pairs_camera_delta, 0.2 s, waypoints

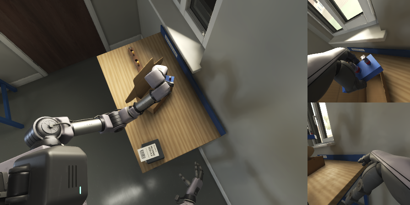R 200 388 1064, -19 -50 84, 78 -60 -18, 96, tips 15 -12 123, 26 105 124, 5 106 125, -16 106 122, -40 102 103. L 51 -131 1057, 4 36 93, -24 91 -34, 41, tips 15 -18 124, 23 -75 125, 5 -75 125, -13 -74 122, -34 -73 110. Base. Camera 2026, -3 -36 -93

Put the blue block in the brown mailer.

R: position x=+1 y=-1 z=+0 thumb thumb_x=+0 thumb_y=+0 thumb_z=+0 index index_x=+0 index_y=+0 index_z=+0 ring ring_x=+0 ring_y=+0 ring_z=+0 | L: position x=-9 y=+24 z=+34 rotation rx=-0.3 ry=-7.9 rz=-19.8 grip=-15 thumb thumb_x=+4 thumb_y=-46 thumb_z=-19 index index_x=-2 index_y=+26 index_z=-8 middle middle_x=+0 middle_y=+14 middle_z=-4 ring ring_x=+0 ring_y=+5 ring_z=-1 little little_x=+0 little_y=+2 little_z=+0 | base forward=+1 left=+0 turn_left=+0.0
